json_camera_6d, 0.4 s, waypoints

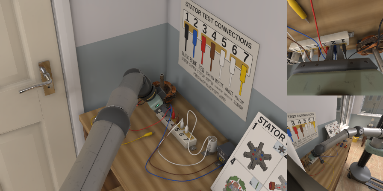R 91 61 1561, 56 53 63, -32 -57 76, 10. Camera 1859, -2 -80 -60
{"arm": {"position": [0.091, 0.061, 1.561], "rotation": [-0.766, 0.624, 0.151, -0.316, -0.571, 0.758], "gripper": 0.010}}

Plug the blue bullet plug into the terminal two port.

{"arm": {"position": [0.091, 0.061, 1.561], "rotation": [-0.768, 0.622, 0.150, -0.315, -0.572, 0.757], "gripper": 0.021}}
